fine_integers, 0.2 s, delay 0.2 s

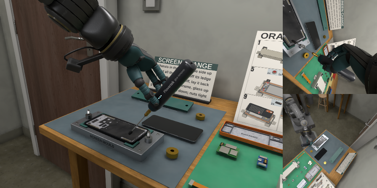R 488 14 146, 23 -55 -81, 92 38 0, 21, tips 12 22 104, 19 55 105, 6 55 105. Base. Camera 254 -271 286, 52 78 -34, 83 -55 2
48754,1447,14565,14304,21408,-4662,2086,1227,2167,10422,1913,5504,10493,604,5522,10528,0,0,0

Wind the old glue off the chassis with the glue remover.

49202,336,13876,14305,21397,-4673,594,1372,3862,9925,1820,4790,10294,551,4719,10224,14,-6,0
